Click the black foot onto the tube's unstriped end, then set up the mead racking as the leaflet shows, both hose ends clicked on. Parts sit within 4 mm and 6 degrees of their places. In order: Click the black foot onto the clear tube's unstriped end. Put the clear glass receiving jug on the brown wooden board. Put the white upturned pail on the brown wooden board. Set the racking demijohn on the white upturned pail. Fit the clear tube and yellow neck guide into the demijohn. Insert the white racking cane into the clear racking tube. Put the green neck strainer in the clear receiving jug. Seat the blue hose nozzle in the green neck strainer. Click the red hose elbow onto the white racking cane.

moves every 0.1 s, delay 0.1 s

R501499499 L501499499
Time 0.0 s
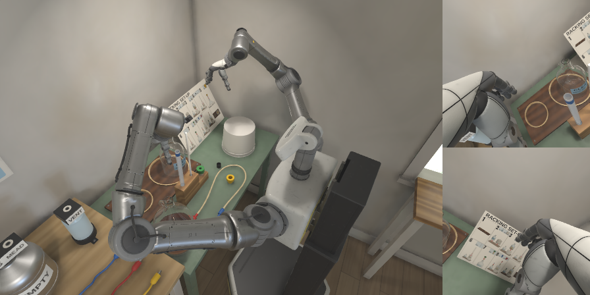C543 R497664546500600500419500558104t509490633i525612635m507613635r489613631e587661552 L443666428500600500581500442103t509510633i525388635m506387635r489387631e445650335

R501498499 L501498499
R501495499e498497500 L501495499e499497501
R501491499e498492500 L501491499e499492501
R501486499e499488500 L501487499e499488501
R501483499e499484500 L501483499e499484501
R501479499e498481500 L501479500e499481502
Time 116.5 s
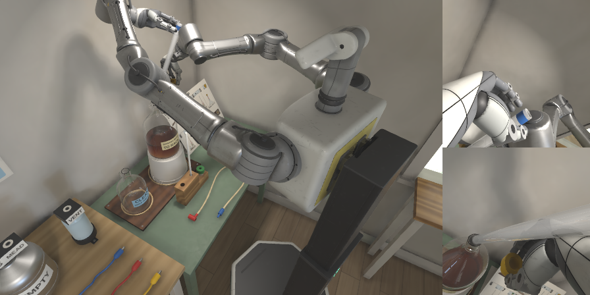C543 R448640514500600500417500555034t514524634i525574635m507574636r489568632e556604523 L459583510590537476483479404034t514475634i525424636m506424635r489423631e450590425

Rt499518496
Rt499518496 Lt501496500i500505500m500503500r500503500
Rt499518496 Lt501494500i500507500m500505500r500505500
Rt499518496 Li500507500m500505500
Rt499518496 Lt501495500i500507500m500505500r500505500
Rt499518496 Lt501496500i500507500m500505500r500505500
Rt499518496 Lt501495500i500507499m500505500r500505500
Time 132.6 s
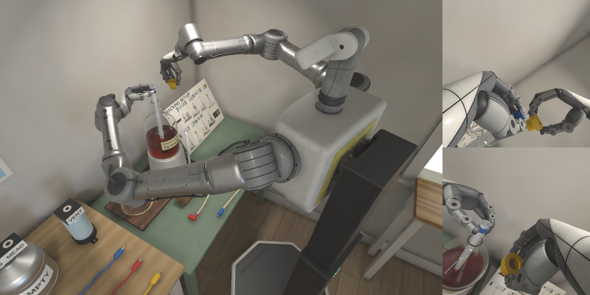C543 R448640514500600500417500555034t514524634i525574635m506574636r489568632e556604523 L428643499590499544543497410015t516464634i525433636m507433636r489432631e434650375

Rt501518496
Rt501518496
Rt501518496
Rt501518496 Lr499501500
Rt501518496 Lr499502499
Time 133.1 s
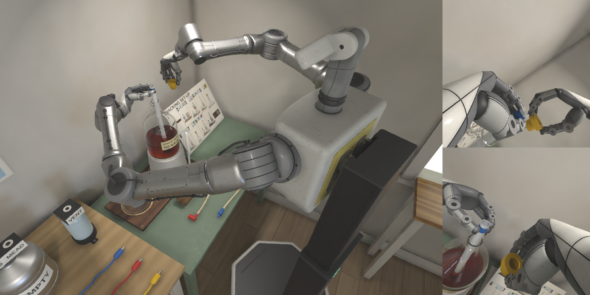C543 R448640514500600500417500555034t514524634i525574635m506574636r489568632e556604523 L428643499590499544543497410015t516464634i525433636m507433636r489433632e434650375

Rt501518496 Li499507498
Rt501518496i499488497 Lr499503498
Rt501518496 Lr500504498
Rt501518496
Rt501518496
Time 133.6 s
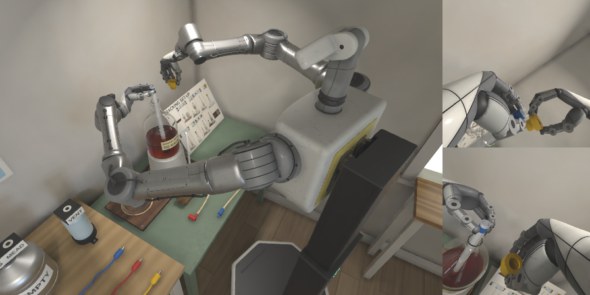C543 R448640514500600500417500555034t514524634i525574635m506574636r489568632e556604523 L428643499590499544543497410015t516463634i525432636m507433636r488434631e434650375

Rt501518496 L502498500
Rt501518496 L502497500501500501500
Rt501518496 L501496500502500501500
Rt501518496 L501497499503500501500
Rt501518496 L502499499503500501500e501501505
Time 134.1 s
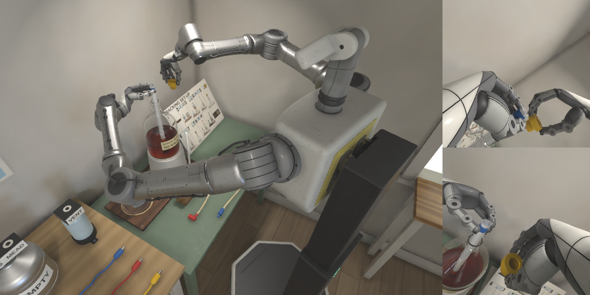C543 R448640514500600500417500555034t514524634i525574635m506574636r489568632e556604523 L427642499590499543543498410015t516463634i525432636m507433636r488434631e434650376

Rt501518496 L502500499503500502500
Rt501518496 L501499499503500502500
Rt501518496
Rt501518496
Rt501518496
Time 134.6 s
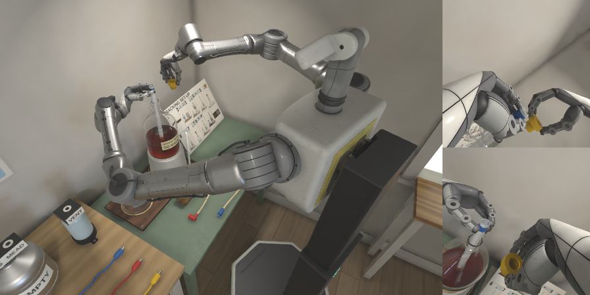C543 R448640514500600500417500555034t514524634i525574635m506574636r489568632e556604523 L427642499590499543543504410015t516463634i525432636m507433636r488434631e434651376

Rt501518496
Rt501518496
Rt501518496 L503498499
Rt501518496 L504498499501500500500
Rt501518496 L504498499502500501500
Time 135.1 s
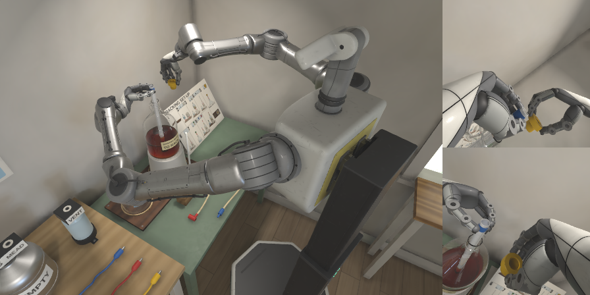C543 R448640514500600500417500555034t514524634i525574635m506574636r489568632e556604523 L427642499590499543543504410015t516463634i525432636m507433636r488434631e434651376

Rt501518496 L503498499
Rt501518496
Rt501518496 L502500499
Rt501518496 L502501500
Rt501518496 L502501500
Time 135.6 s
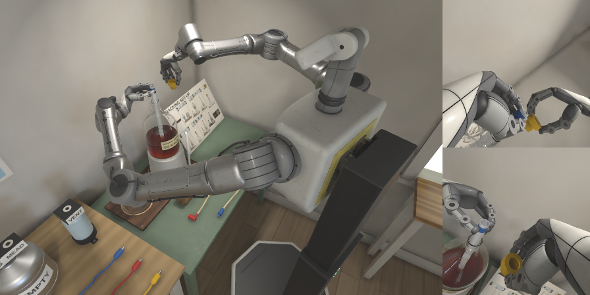C543 R448640514500600500417500555034t514524634i525574635m506574636r489568632e556604523 L428642498590499543543506410015t516463634i525432636m507433636r488434631e435652376

Rt501518496 L502501500
Rt501518496
Rt501518496
Rt501518496
Rt501518496
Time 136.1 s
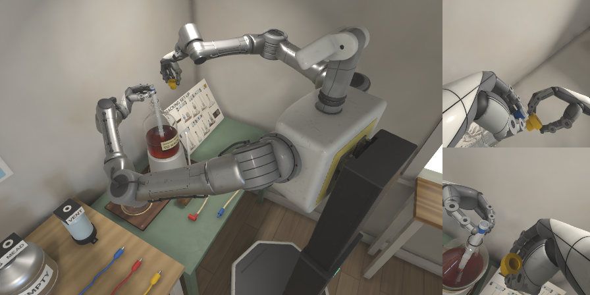C543 R448640514500600500417500555034t514524634i525574635m506574636r489568632e556604523 L428643498590499543543506410015t516463634i525432636m507433636r488434631e435652376

Rt501518496 Lt502489497i499505499m500504499r500500501
Rt501518496 Lt500497500i500501500m500501500r500500501
Rt501518496 Lt500501500i500499500m500499500r500500499
Rt501518496 Lr500500499
Rt501518496i498488497 Lt500501499m500499499r500499499
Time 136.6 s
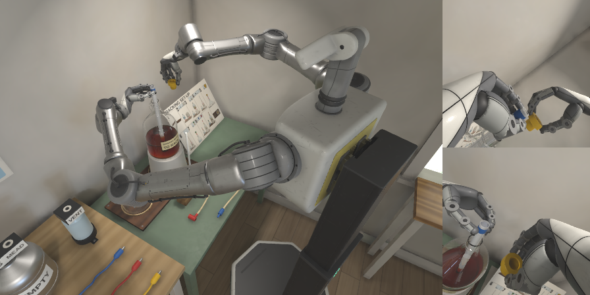C543 R448640514500600500417500555034t514524634i525574635m506574636r489568632e556604523 L428643499590499543543506410017t516465635i525431636m507432636r488433631e435652376

Rt501518496 Li500499500r500498500
Rt501518496 Lt499503500i500496500m500496500r500496500
Rt501518496 Lt499507500i500495499m500495500r500494500
Rt501518496 Lt499506500i500497499
Rt501518496 Lr500497501
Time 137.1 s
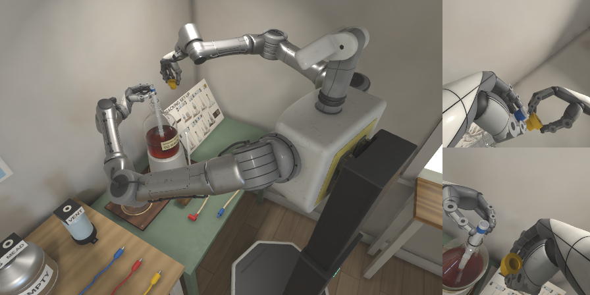C543 R448640514500600500417500555034t514524634i525574635m506574636r489568632e556604523 L428643499590499543543505410025t515468634i525427636m507428636r488429631e435653376

Rt501518496
Rt501518496
Rt501518496 Li500501500m499501500
Rt501518496 Lr501500500
Rt501518496
Rt501518496 L500499498t499503500i500497500m500497500r500497500
Rt501518496 L492499493t499506500i500494500m500494500r500495500
Rt500518496 L486502486499500499500
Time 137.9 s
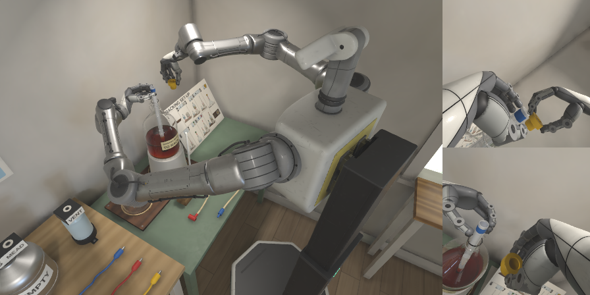C543 R448640514500600500417500555034t514524634i525574635m506574636r489568632e556604523 L427643498590499543543505410032t515474634i525425635m506425635r489424632e435653376

Rt500518496 L491509474499501498500
R500497498t500518496 L502517465498502498500
R495492493t500518496 L514523461498502498500
R487486488t500518496 L523528463498501499500e507515463
R478479482500500501500t500518496 L527533466499499500500e510516463
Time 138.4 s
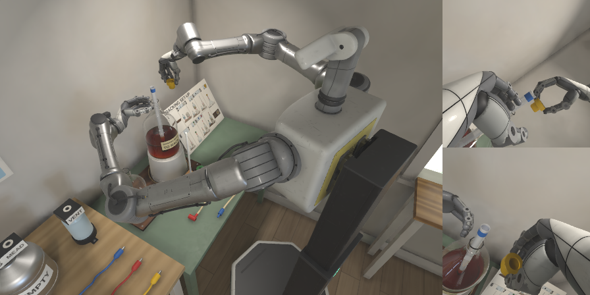C543 R446638513500600499417500555034t514524634i525574635m506574636r489568632e555603522 L427652482591497542542501409041t514478634i525421635m506421635r489421632e436656364

R472475477499500501500t500518496 L527535469500498501500
R470472475t500518496 L529536472500498501500
R473476478499501502500t500518496 L531535475499498501500
R482489484t500518496 L535533478
R491501492t500518496 L537529481e514513479
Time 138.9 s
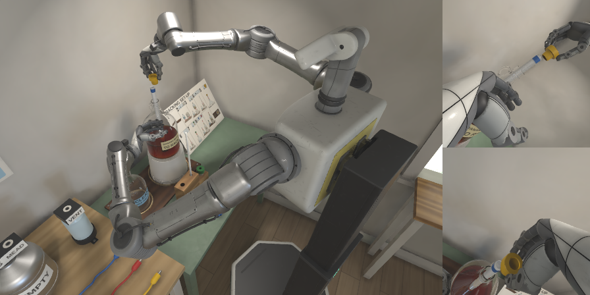C543 R431626501499600497417501556034t514524634i525574635m506574636r489568632e541596508 L441671467589499546546501411041t514478634i525421635m506421635r489421632e443665343

R498504498t500518496 L532521487499501500500e510509486
Rt500518496 L522514492
Rt500518496 L512506496
R502499500t500518496
Rt500518496 L501499499
